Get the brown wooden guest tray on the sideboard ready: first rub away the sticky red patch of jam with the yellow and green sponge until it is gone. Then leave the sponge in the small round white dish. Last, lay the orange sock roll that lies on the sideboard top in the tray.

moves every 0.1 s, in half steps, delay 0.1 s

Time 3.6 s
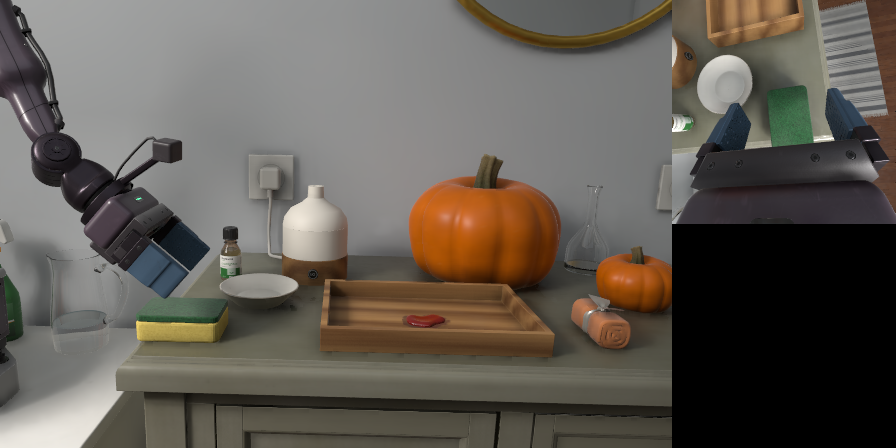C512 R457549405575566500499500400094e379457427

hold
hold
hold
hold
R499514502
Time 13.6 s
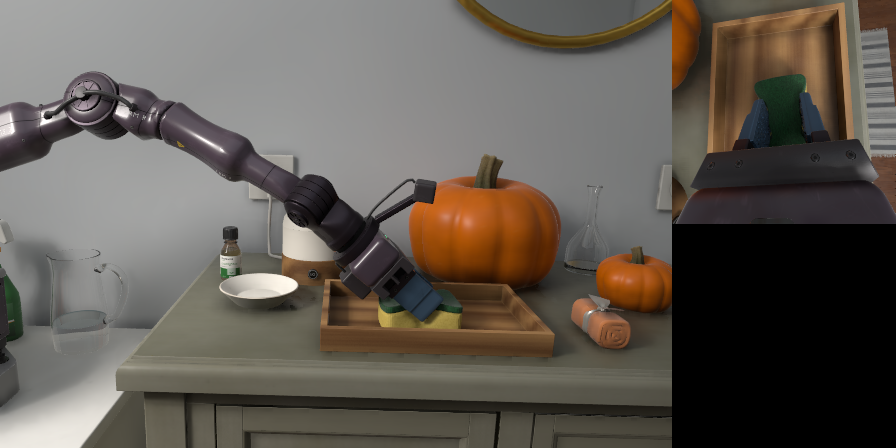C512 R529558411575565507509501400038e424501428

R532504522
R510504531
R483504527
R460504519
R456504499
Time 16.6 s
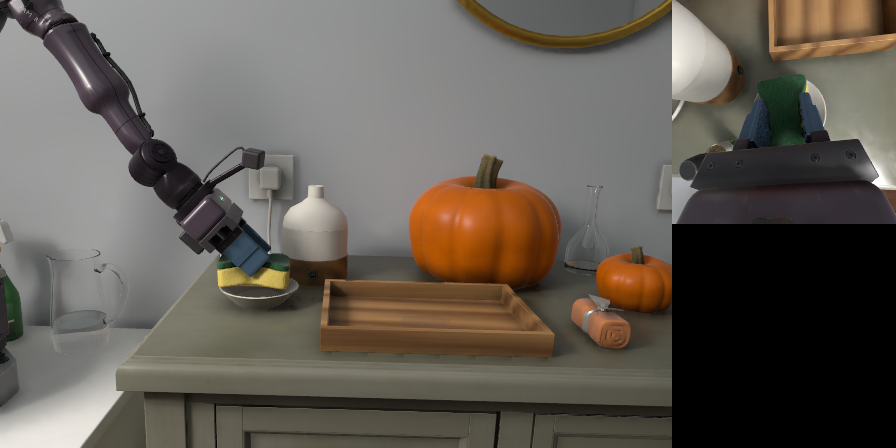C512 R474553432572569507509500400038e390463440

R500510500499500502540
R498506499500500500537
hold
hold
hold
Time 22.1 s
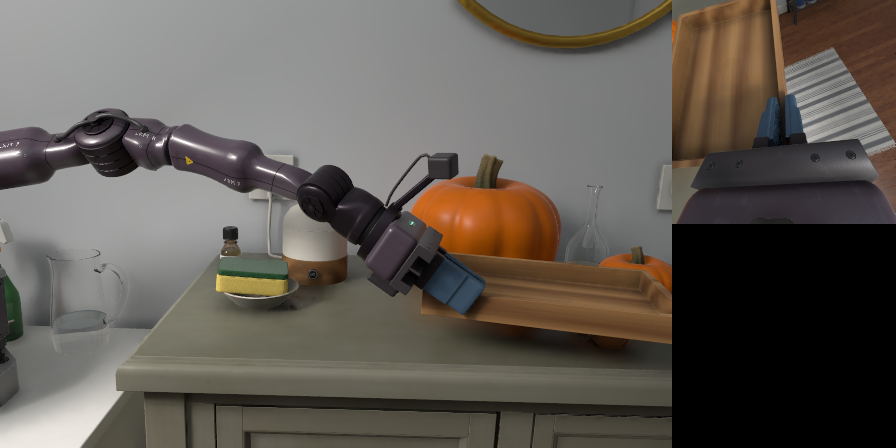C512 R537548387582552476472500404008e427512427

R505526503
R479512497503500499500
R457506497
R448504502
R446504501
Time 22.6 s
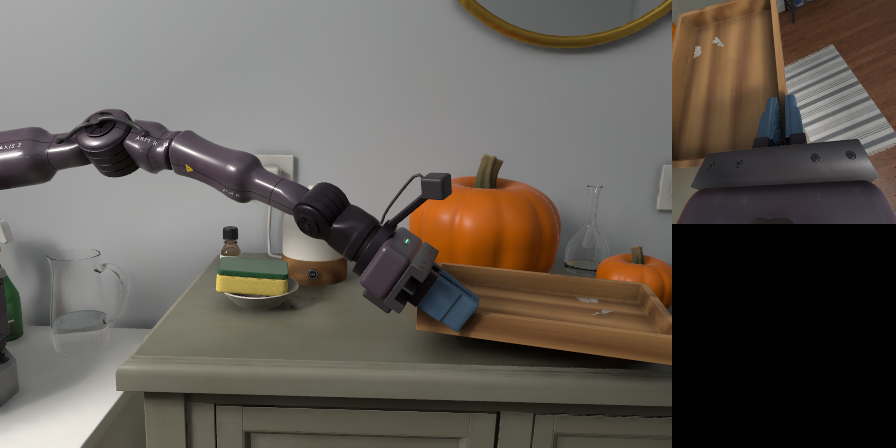C512 R534552388582551476471502404008e427512428

R447504499e475430497
R447506499
R442506501497498505500
R436504499
R436504499
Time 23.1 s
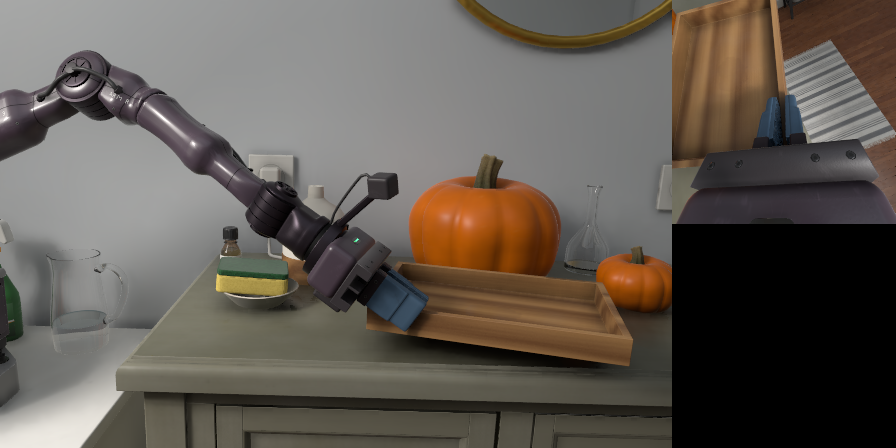C512 R520553388582552476471501404008e421494430

R446504497
R460494496497500501500
R479470497496502498500
R499450497498502495500
R524458500
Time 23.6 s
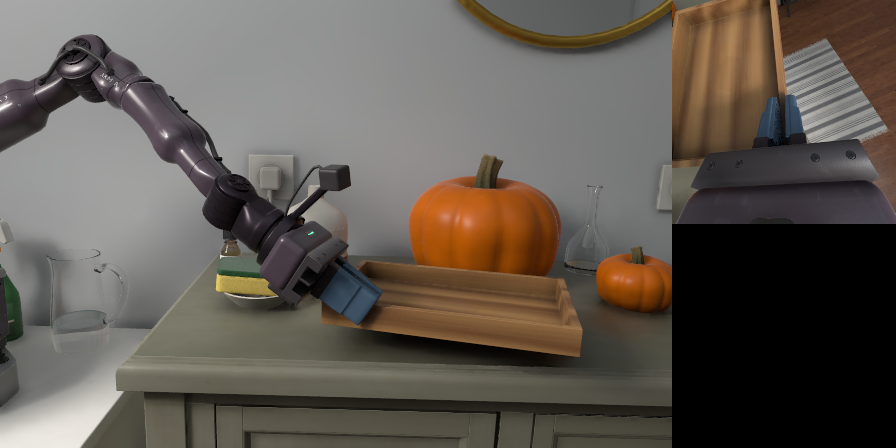C512 R509550388581552474470499405008e417489439

R540480499
R547494500502498496500
R547496500
R547500502
R547494500
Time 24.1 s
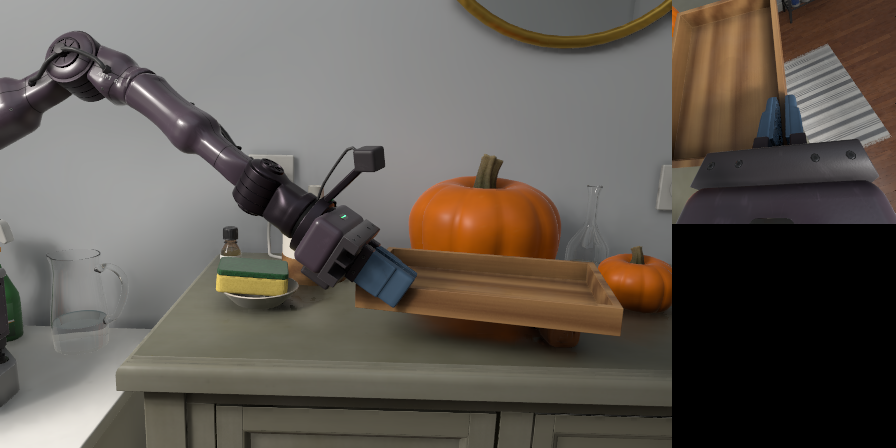C512 R520546388582551475471500404008e418489431

R543490498502500496500e515528474
R539488496e521540508
R538496505e524550520
R537496502e521550512
R535496501e520550505
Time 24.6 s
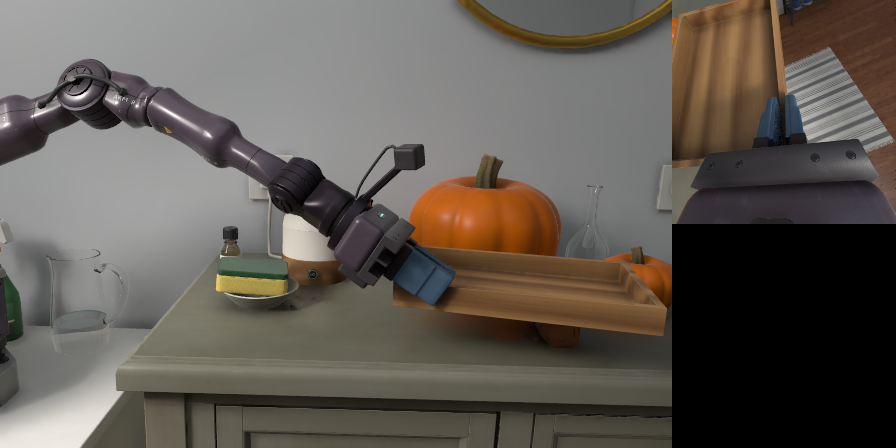C512 R529545388582551475471500404008e423497428

R535500501e519554498
R532520502500500500500e519564487
R528536502501500503500
R515538501504500502500
R503524499
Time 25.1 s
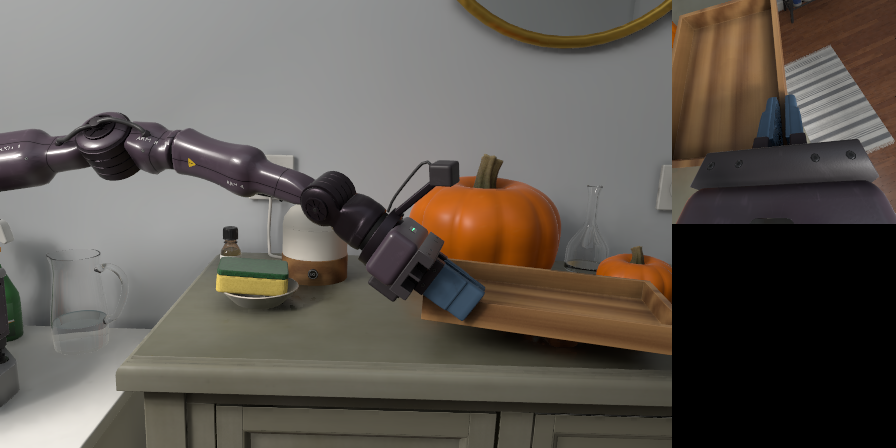C512 R537550388581553475471499404008e428513427

R478512496
R457506497
R453504502
R456506499498500504500
R460508496
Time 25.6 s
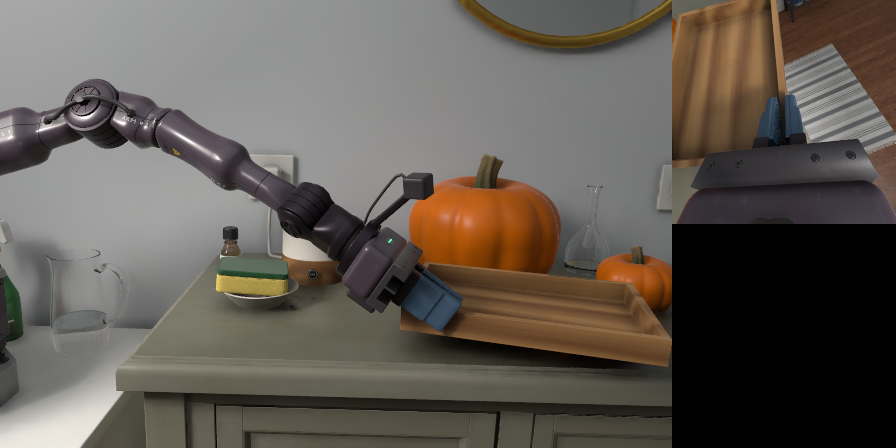C512 R530552388582552475471501404008e425503426

R459508498500500504500
R458506500
R446504501498500504500
R429502500
R418502501
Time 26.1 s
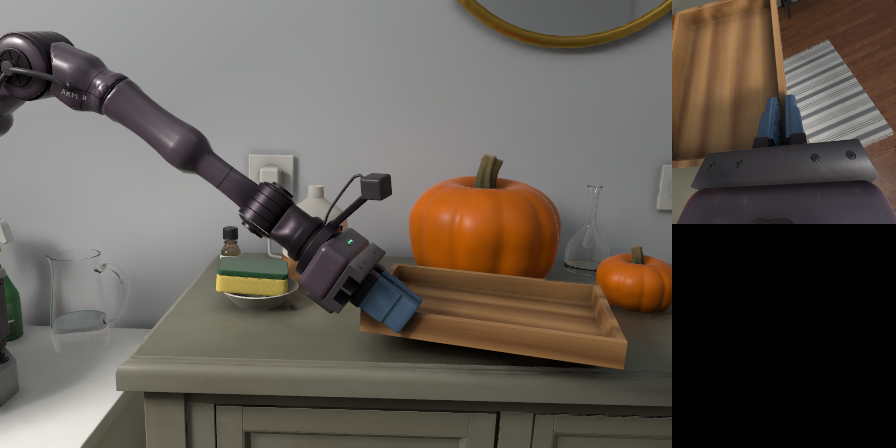C512 R518553387581552474470500405008e416490408

R413504501
R420504502
R437502501
R458496500502498501500
R480472500499498497500
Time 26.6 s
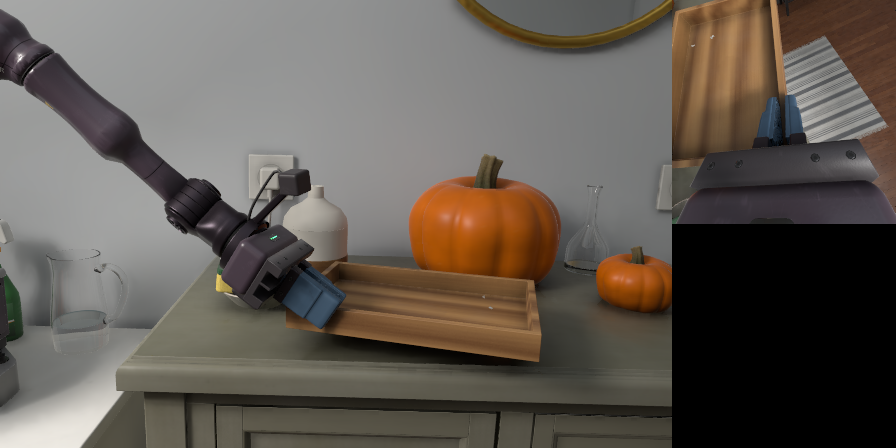C512 R499552387582552475470500404008e402480395

R496454500498500495500
R502464501
R502486501
hold
hold
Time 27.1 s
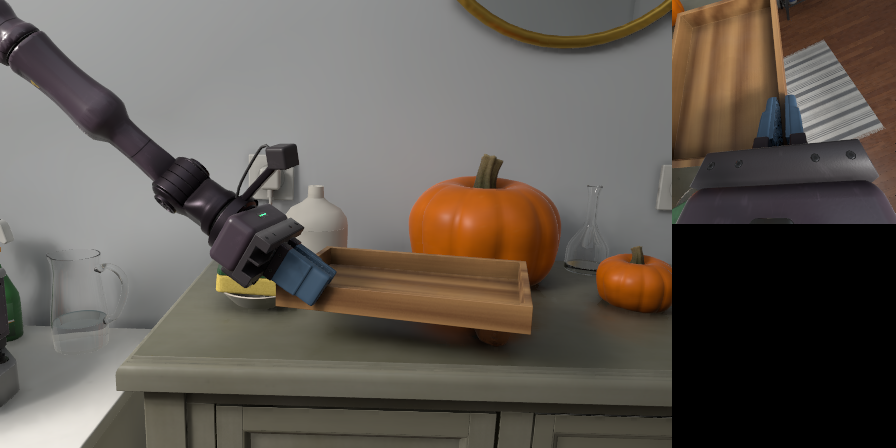C512 R497546388582551475471499404008e398475397

R501498498502500496500
hold
hold
Re495510478
Re490520460
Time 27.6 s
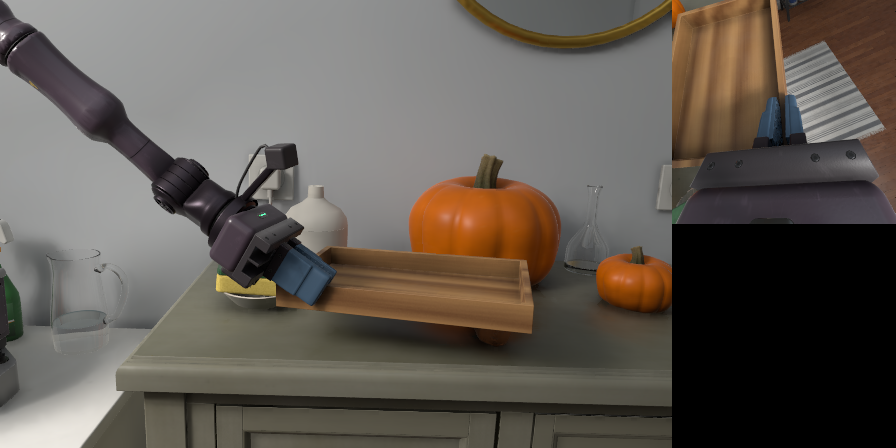C512 R497546387583550475471500404008e397475396

Re487526452
Re488528450
Re488534450
R505498498502498496500e492534456
R519498492502494496500e503524479
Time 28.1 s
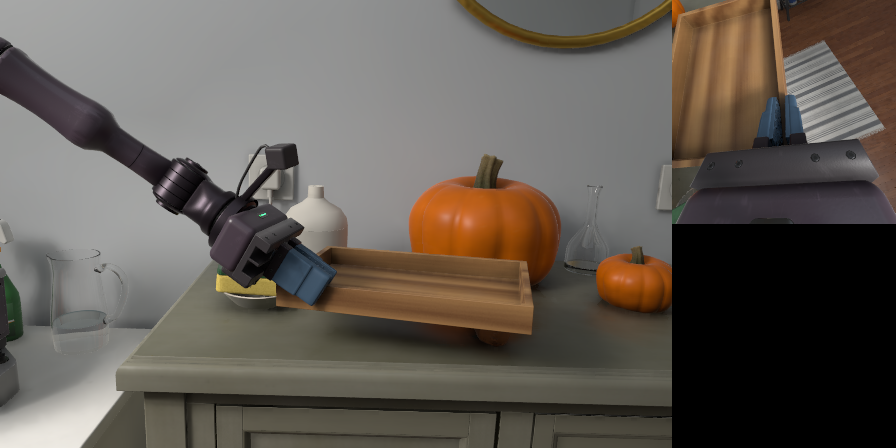C512 R497546387583550475471500404008e395481385

R538496485501490498500e517520497
R559496479501486498500e532524508
R568498472501484498500e541526517
R560498475501486498500e540522523
R549496481501490498500e536514528
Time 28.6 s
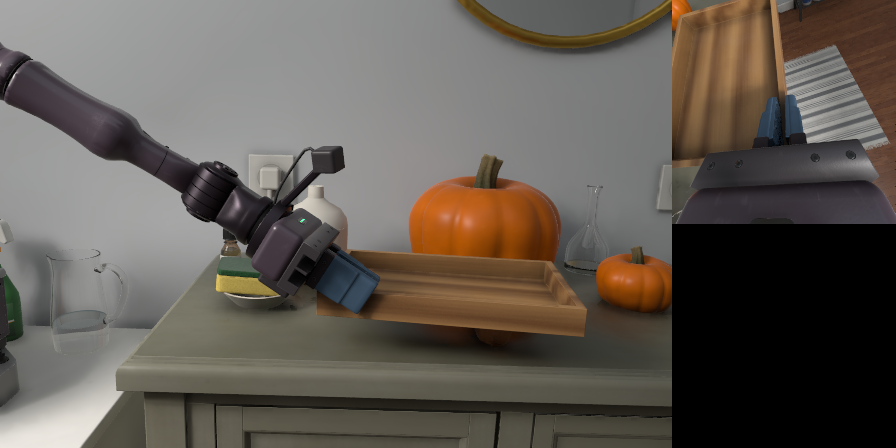C512 R510546382585550485482500402008e400487385

R541498484501490498500e538508542
R541498484502490496500e546508562
R544494481502490496500e553520567
R560486475501488494500e560546561
R568484477500486496500e557576538
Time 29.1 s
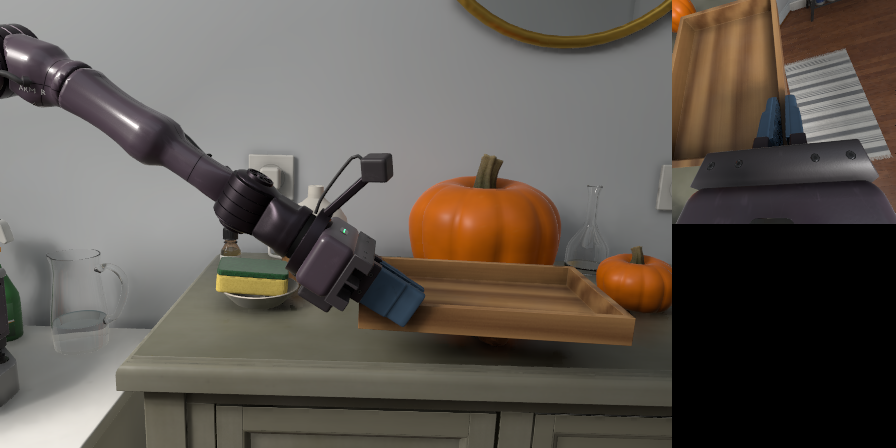C512 R521546377586550493492500400008e412490398

R559500477500488500500e547596509
R544522481500490500500
R528538487502494501500
R513538491501498503500
R498524495502500501500
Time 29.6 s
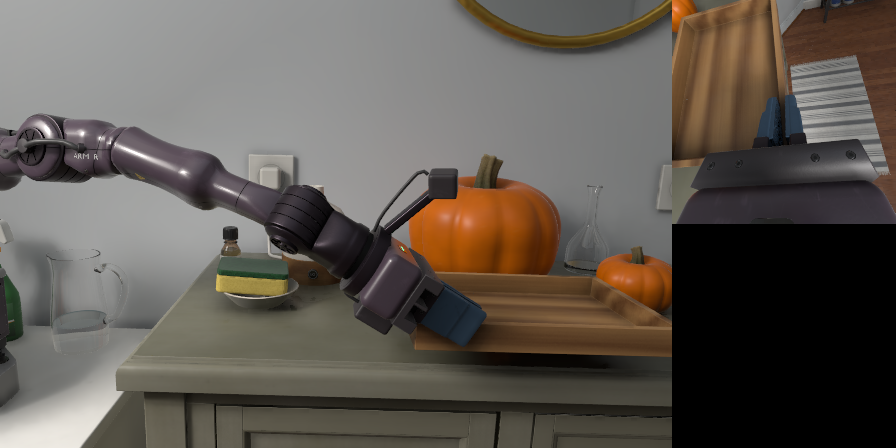C512 R533550373586552502502500400008e423513402

R477514493
R456508495
R435504498
R417502498
R405502499
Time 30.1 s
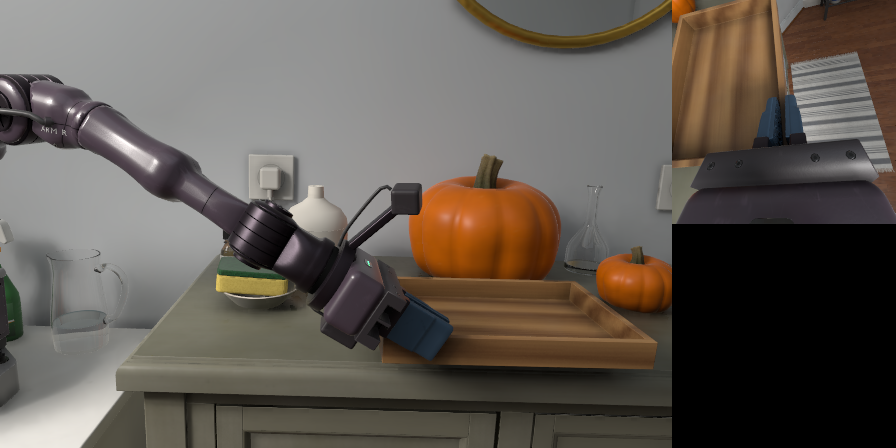C512 R522553372586551502501502400008e418502398

R399504499e426430452
R396502500e423440457
R392504500e425444471
R396504500e440444496
R405502499
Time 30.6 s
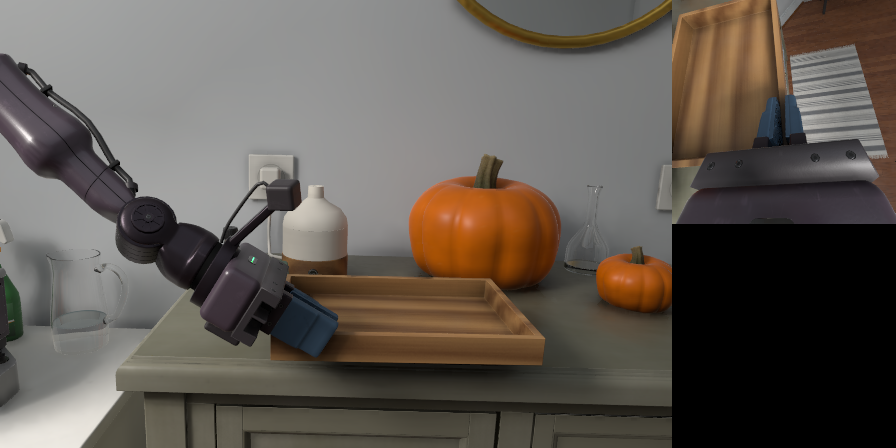C512 R495552372586551502502501400008e397483386

R422504496
R444502496
R467486495500500500500
R486460498499500497500
R511454501500500496500
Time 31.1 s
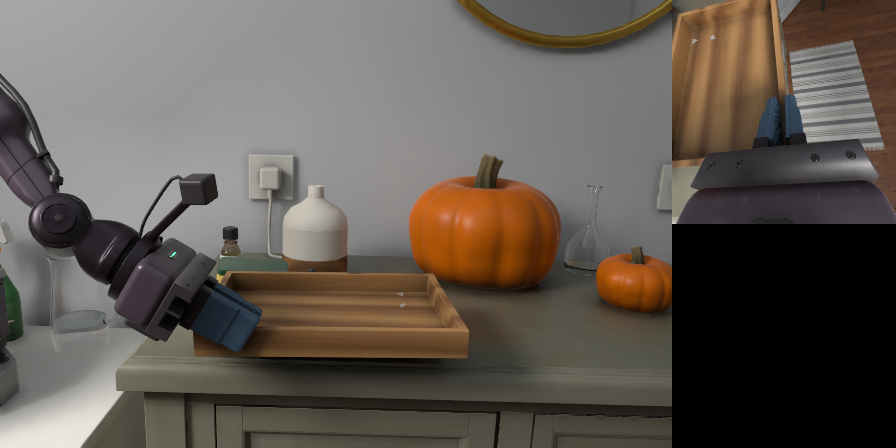C512 R480551372586551502502501400008e388474389

R535472501
R555490500502500496500
R572496501
R588496502
R598496502
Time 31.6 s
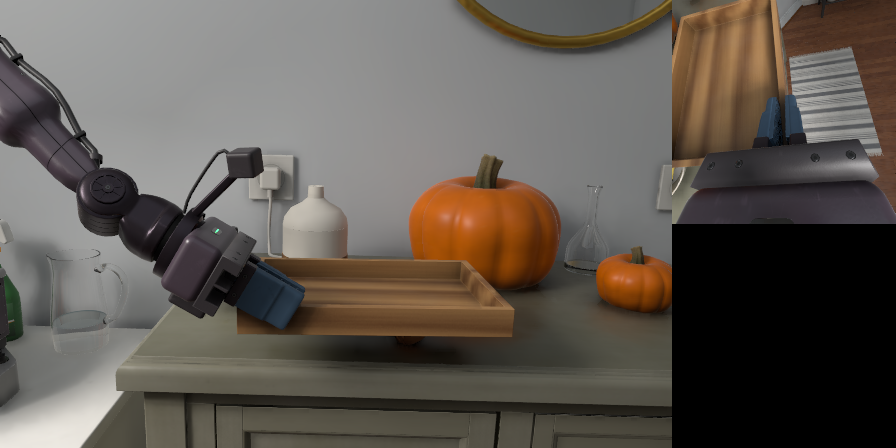C512 R493546372586550501502500400008e391476389

R606494501
R606494499
R604494500
R597494501
R583502502
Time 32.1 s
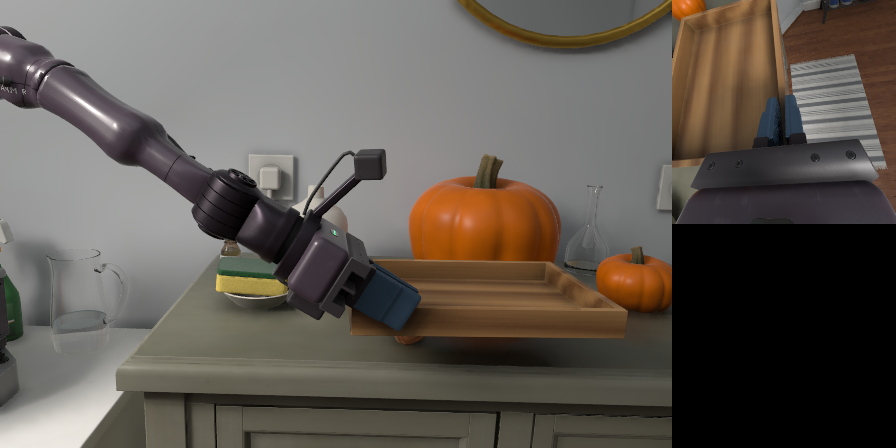C512 R519546372586550502502500400008e410491395

R558522503502500501500
R534536503501500503500
R514534502501500503500
R496524498
R473512496
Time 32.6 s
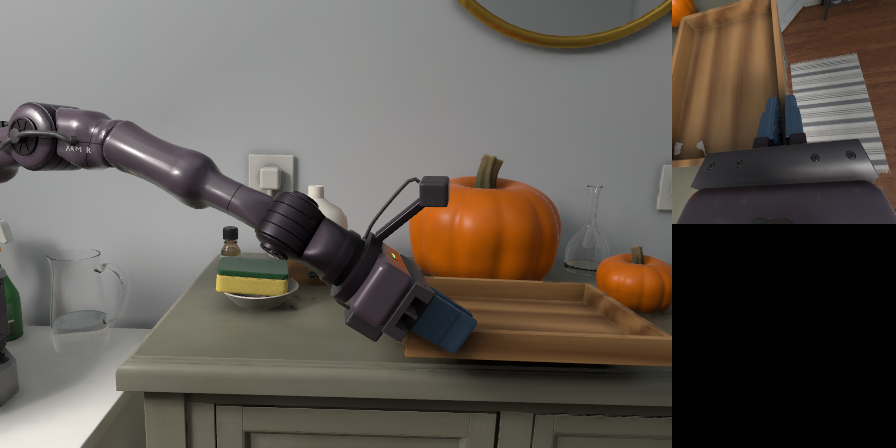C512 R530552373585552502502500400008e422509401

R449506496
R426502498498500499500
R408502499
R403502499
R405502499
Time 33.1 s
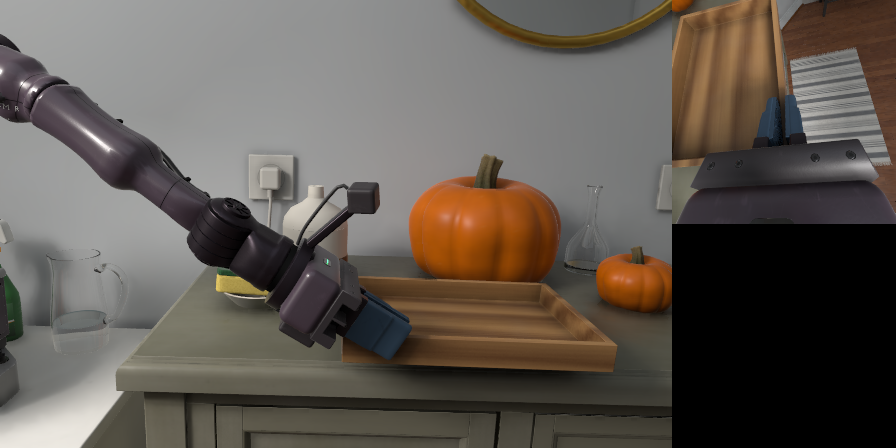C512 R513553372586552501501502400008e410493392

R416502500e426468450
R425500500497498501500e455454497
R421502498e467446522
R410502493
R406502493e465444532
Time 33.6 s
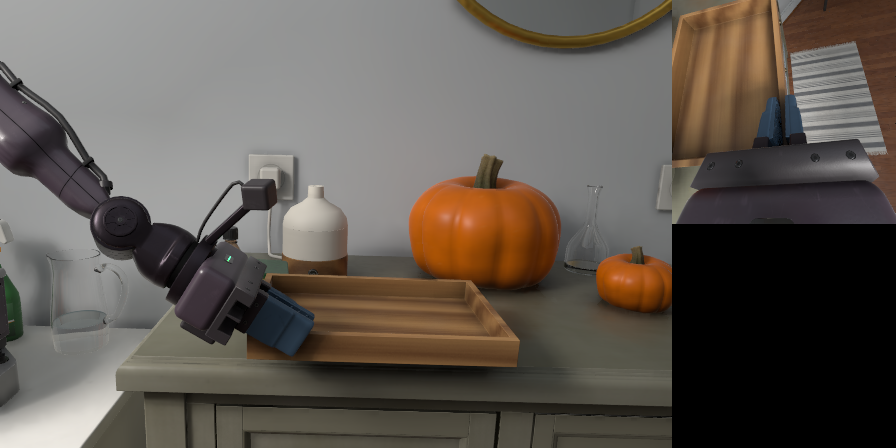C512 R490553372585552502502501400008e392482383

R401504493e467448537
R401502495e470452539
R403502494e474458541
R405502495e473466534
R412502494e472472527
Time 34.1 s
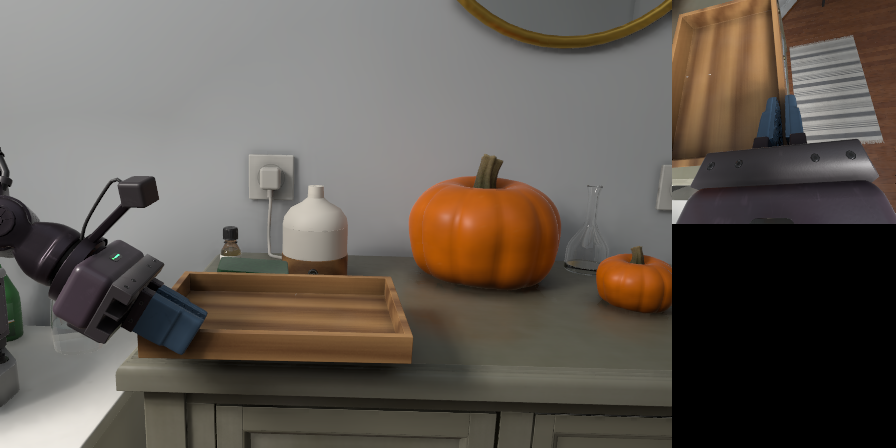C512 R464553372586552503502501400008e383469392

R427502495e480478524
R446502497e487486518
R469484496498500499500
R489458495498502495500
R499454497
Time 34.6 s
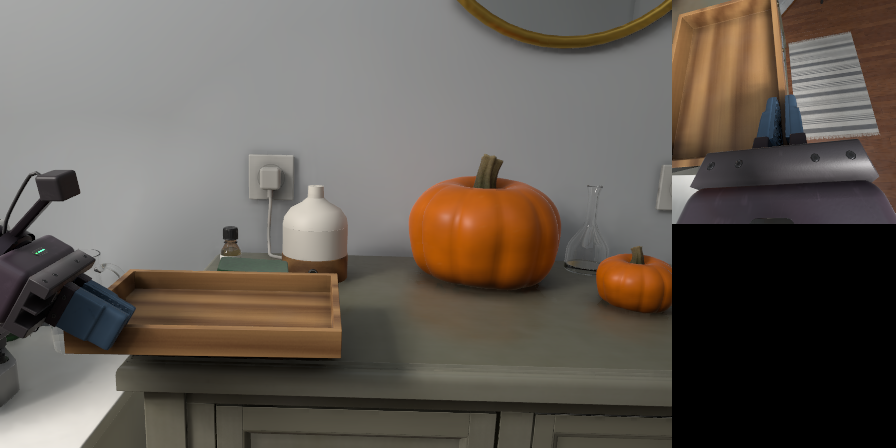C512 R450551371586551502502500400008e378463397

R502474501
R502492501502500496500
hold
hold
R512498499
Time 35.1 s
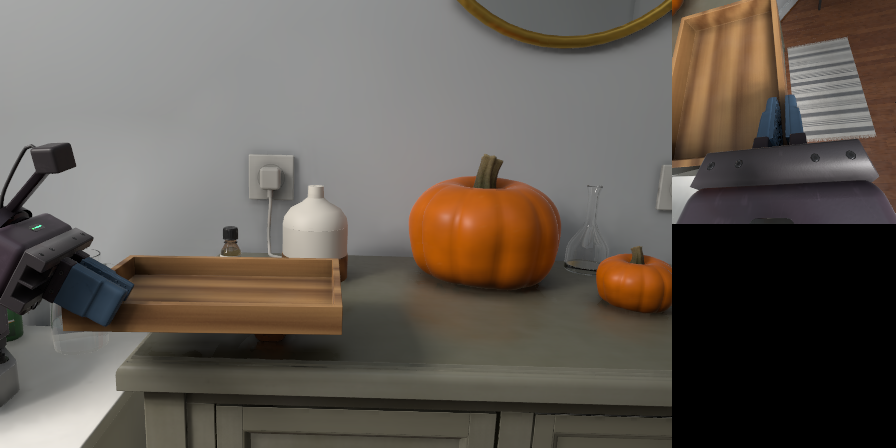C512 R450546371587550501502499400008e375461401

R531498499
R555498500503500499500
R575498500
R591498499
R602498499501502498500
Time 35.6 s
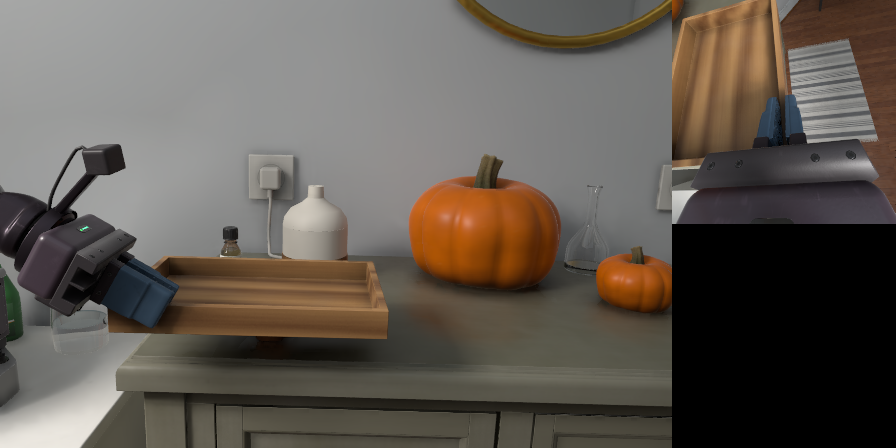C512 R463546371586550501501500400008e380463399

R606496499
R606496499
R606496499502500496500
R609496498
R607498502504502497500
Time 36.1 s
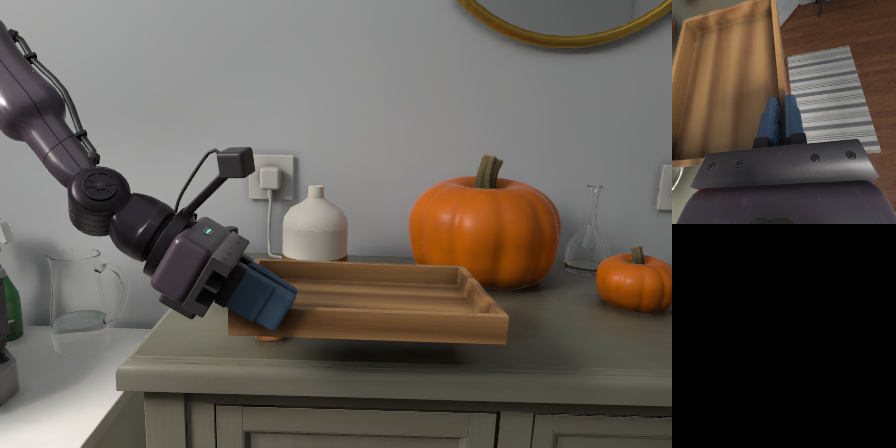C512 R491546371586550500500500400008e394473395

R608498506
R588508528501502498500
R562520560500500500500
R534528578502500501500
R513530575502500501500
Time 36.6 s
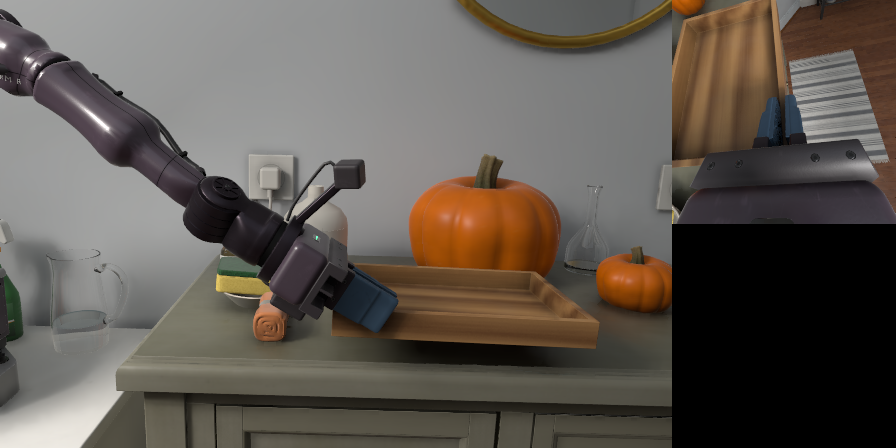C512 R513549380586551499499500400008e408486396

R502534567502498501500e524498553
R500538551502498501500e526504557
R501538531502500501500
R500530513
R498520504499500502526
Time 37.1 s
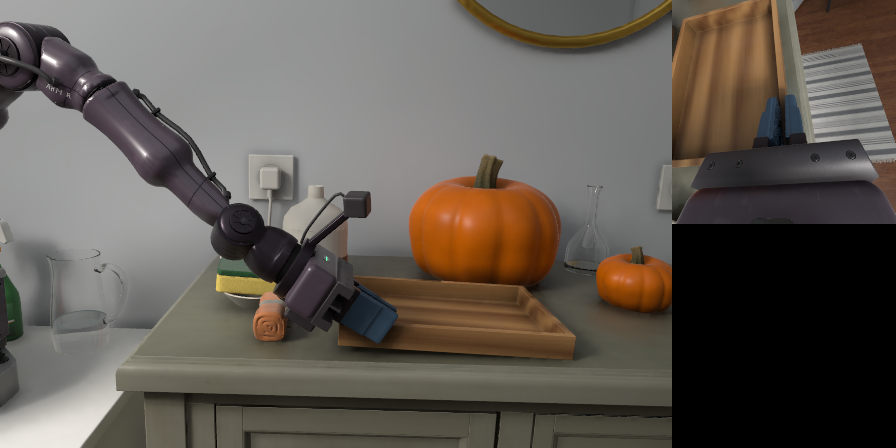C512 R515559393585552499499501400008e414488408

R497514501
hold
hold
hold
hold
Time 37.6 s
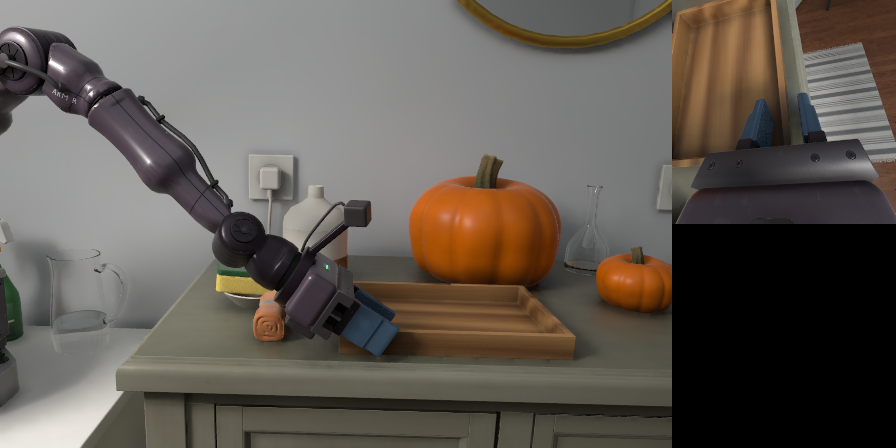C512 R515560393585553499499500400034e415489409

R498482499
R498464499
R499454502500496500500
R496460505501492503500
R496458505499492502500e472486460
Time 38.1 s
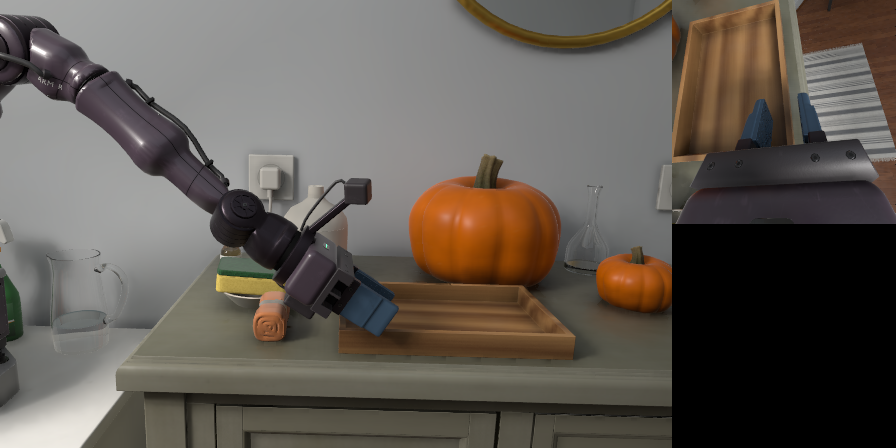C512 R514554393584554501501500400034e412486406

R494460504499488502500e481482489
R483472516499470506500
R471488524498452513520
R467496528498446514500
R464500525496446514500
